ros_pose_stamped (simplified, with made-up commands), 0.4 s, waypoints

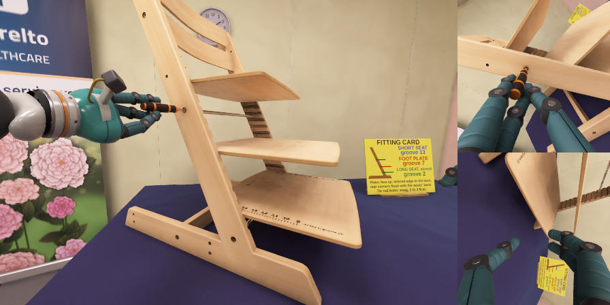R 492 -389 239, 83 25 -49, 47 15 87, 46, tips 0 -32 145, 12 31 147, -12 31 146. L 590 150 372, 89 -45 -1, -26 -51 -82, 0, tips 0 -10 148, 12 -38 158, -12 -11 156. Base. Head 0 9. Camera 200 0 361, 99 0 -15, 0 -100 0
right_pose: {position: {x: 0.4915, y: -0.3892, z: 0.2392}, orientation: {x: 0.511, y: 0.698, z: 0.402, w: 0.301}}
right_gripper: {position: 0.0460}
right_thumb: {thumb_x: 0.0000, thumb_y: -0.0321, thumb_z: 0.1452}
right_index: {index_x: 0.0115, index_y: 0.0310, index_z: 0.1466}
right_middle: {middle_x: -0.0115, middle_y: 0.0311, middle_z: 0.1464}
left_pose: {position: {x: 0.5904, y: 0.1498, z: 0.3721}, orientation: {x: -0.536, y: 0.464, z: -0.684, w: 0.171}}
left_gripper: {position: 0.0000}
left_thumb: {thumb_x: 0.0000, thumb_y: -0.0101, thumb_z: 0.1477}
left_index: {index_x: 0.0115, index_y: -0.0375, index_z: 0.1575}
left_middle: {middle_x: -0.0115, middle_y: -0.0113, middle_z: 0.1562}
base: {forward: 0.0000, left: 0.0000, turn_left: 0.000}
head: {pan: -0.002, tilt: 0.150}

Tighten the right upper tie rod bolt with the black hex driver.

right_pose: {position: {x: 0.4925, y: -0.3897, z: 0.2386}, orientation: {x: 0.511, y: 0.698, z: 0.402, w: 0.301}}
right_thumb: {thumb_x: 0.0000, thumb_y: -0.0322, thumb_z: 0.1452}
right_index: {index_x: 0.0115, index_y: 0.0309, index_z: 0.1467}
right_middle: {middle_x: -0.0115, middle_y: 0.0313, middle_z: 0.1467}
left_pose: {position: {x: 0.5930, y: 0.1453, z: 0.3724}, orientation: {x: -0.570, y: 0.432, z: -0.688, w: 0.125}}
left_thumb: {thumb_x: 0.0000, thumb_y: -0.0467, thumb_z: 0.1146}
left_index: {index_x: 0.0115, index_y: 0.0267, index_z: 0.1389}
left_middle: {middle_x: -0.0115, middle_y: -0.0133, middle_z: 0.1562}
base: {forward: 0.0000, left: 0.0002, turn_left: 0.000}
